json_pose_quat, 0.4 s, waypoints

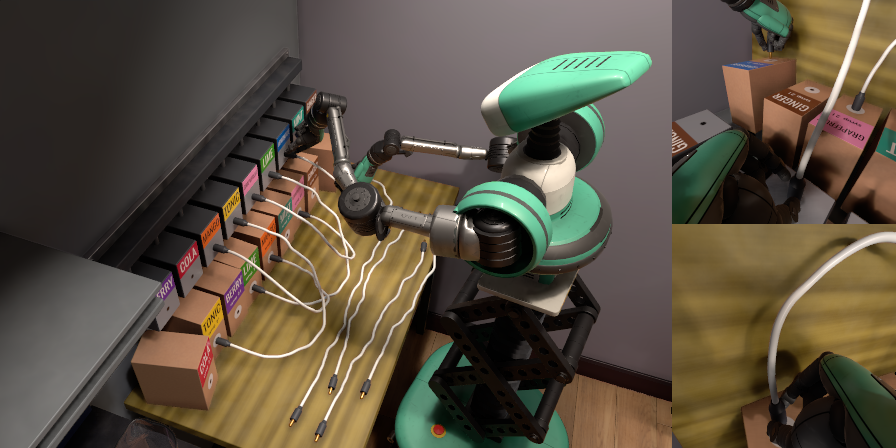R 634 -218 54, 88 -23 -42, -23 58 -78, 4, tips 16 34 124, 16 61 126, 6 45 62, -10 43 55, -23 42 51. L 677 27 276, 64 48 -60, -9 82 56, 8, tips 15 -33 122, 17 -68 126, 7 -44 63, -10 -43 56, -22 -41 51. Base. Camera -154 1120 1264, 39 -62 -68, -85 -53 0
{"right": {"position": [0.634, -0.218, 0.054], "rotation": [0.428, -0.325, 0.778, -0.324], "gripper": 0.004, "thumb": [0.016, 0.034, 0.124], "index": [0.016, 0.061, 0.126], "middle": [0.006, 0.045, 0.062], "ring": [-0.010, 0.043, 0.055], "little": [-0.023, 0.042, 0.051]}, "left": {"position": [0.677, 0.027, 0.276], "rotation": [0.341, 0.059, 0.892, 0.292], "gripper": 0.008, "thumb": [0.015, -0.033, 0.122], "index": [0.017, -0.068, 0.126], "middle": [0.007, -0.044, 0.063], "ring": [-0.010, -0.043, 0.056], "little": [-0.022, -0.041, 0.051]}, "base": [0.000, 0.000, 0.000]}

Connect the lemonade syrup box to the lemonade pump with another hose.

{"right": {"position": [0.634, -0.218, 0.055], "rotation": [0.429, -0.325, 0.778, -0.325], "gripper": 0.000, "thumb": [0.017, 0.052, 0.118], "index": [0.020, 0.038, 0.117], "ring": [-0.011, 0.044, 0.055], "little": [-0.022, 0.042, 0.051]}, "left": {"position": [0.677, 0.027, 0.277], "gripper": 0.015, "thumb": [0.014, -0.025, 0.124], "index": [0.016, -0.069, 0.126], "middle": [0.006, -0.043, 0.072], "ring": [-0.010, -0.042, 0.062], "little": [-0.021, -0.040, 0.059]}, "base": [0.000, 0.000, 0.001]}
